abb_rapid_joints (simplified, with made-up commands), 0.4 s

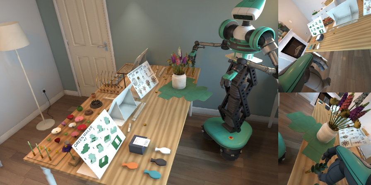R joints -36 24 57 94 78 -83 -78, 166 -557 179, 0 0 -100, 88 48 0, 37, tips 15 20 124, 24 72 125, 6 72 125, -10 40 66, -22 39 60. L joints -5 48 6 126 39 -79 23, 418 319 325, 0 0 -100, -100 0 0, 28, tips 15 -25 124, 24 -68 126, 6 -69 125, -10 -40 66, -21 -39 60. Torso joints 449. Base. Camera 1466 1471 1152, -24 -83 -50, -94 32 -9
T_ROB_R: MoveAbsJ [-35.5,24.3,57.4,94.2,78.0,-82.7,-77.9], v10, fine, tool0;
T_ROB_R: g_MoveTo 36.6;
T_ROB_R: Set_thumb [15.2,20.5,124.1];
T_ROB_R: Set_index [23.8,72.0,125.2];
T_ROB_R: Set_middle [6.4,72.2,125.2];
T_ROB_R: Set_ring [-9.8,40.1,65.8];
T_ROB_R: Set_little [-21.7,39.1,60.0];
T_ROB_L: MoveAbsJ [-4.9,48.0,5.8,126.0,39.2,-78.6,22.9], v10, fine, tool0;
T_ROB_L: g_MoveTo 28.1;
T_ROB_L: Set_thumb [15.3,-25.3,123.9];
T_ROB_L: Set_index [23.7,-68.1,125.8];
T_ROB_L: Set_middle [6.1,-68.8,124.9];
T_ROB_L: Set_ring [-9.9,-40.3,65.9];
T_ROB_L: Set_little [-21.1,-38.7,59.9];
Set_torso [448.6];
Set_base [0.0,0.0,0.0];

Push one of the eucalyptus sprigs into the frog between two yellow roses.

T_ROB_R: MoveAbsJ [-35.1,24.2,56.8,93.1,77.7,-82.1,-78.7], v20, fine, tool0;
T_ROB_R: g_MoveTo 24.4;
T_ROB_R: Set_thumb [15.3,25.9,124.1];
T_ROB_R: Set_index [23.8,64.6,125.2];
T_ROB_R: Set_middle [6.4,64.5,125.2];
T_ROB_R: Set_ring [-9.8,40.1,65.6];
T_ROB_R: Set_little [-21.5,39.1,60.1];
T_ROB_L: Set_thumb [15.4,-25.4,123.9];
T_ROB_L: Set_index [23.7,-68.0,125.8];
T_ROB_L: Set_ring [-10.0,-41.2,66.0];
T_ROB_L: Set_little [-20.8,-38.6,60.0];
